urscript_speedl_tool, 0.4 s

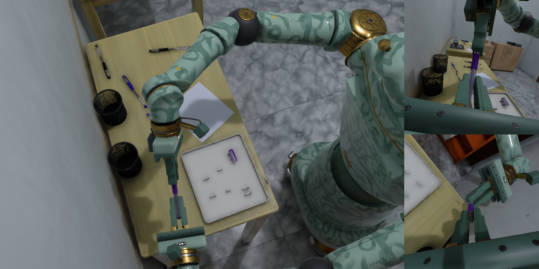R -96 911 264, 6 75 -66, -9 -66 -75, 10. L -91 961 214, -16 7 98, 99 5 16, 10. Base. Camera 1160, -3 92 38, 100 3 0

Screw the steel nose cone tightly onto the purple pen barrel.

speedl(in_tool([0.001, 0.001, -0.002, 0.02, -0.06, 1.65]), a=5) # right
rq_move(254) # right
speedl(in_tool([0.000, 0.000, 0.000, 0.00, 0.00, 0.00]), a=5) # left
rq_move(255) # left
set_base([0.000, 0.000, 0.000])
